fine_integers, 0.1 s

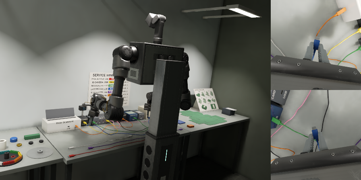R 354 -254 852, 16 -14 -98, -65 -76 0, 16. L 333 333 852, 13 17 -98, 77 -64 -1, 16. Base. Camera -1192 1019 1436, 81 -57 -17, -56 -82 10
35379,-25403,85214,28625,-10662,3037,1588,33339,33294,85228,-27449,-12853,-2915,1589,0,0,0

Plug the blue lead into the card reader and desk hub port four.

37459,-26239,85403,29606,-8171,3137,0,35915,29135,85420,-28688,-10504,-2998,0,-18,0,1
